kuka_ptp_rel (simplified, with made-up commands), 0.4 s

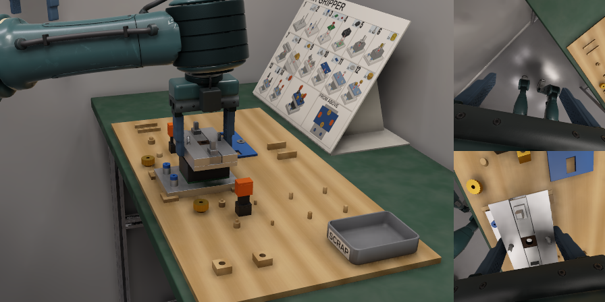R joints 106 59 -113 103 -84 79 -13, 453 -306 81, 0 0 -100, 81 -58 0, 76. L joints 116 35 -98 87 -69 98 -128, 490 169 254, 0 0 -100, 0 -100 0, 110. Torso joints 327. Base. Camera -305 -877 484, 75 52 -40, 57 -82 1

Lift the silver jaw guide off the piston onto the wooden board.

R: PTP_REL {A1 5.14, A2 -0.52, A3 3.90, A4 -3.49, A5 4.64, A6 8.13, A7 -2.74}
R: GRIP(66.0)
L: PTP_REL {A1 -0.07, A2 -0.15, A3 -0.04, A4 -0.20, A5 -0.02, A6 -0.01, A7 -0.07}
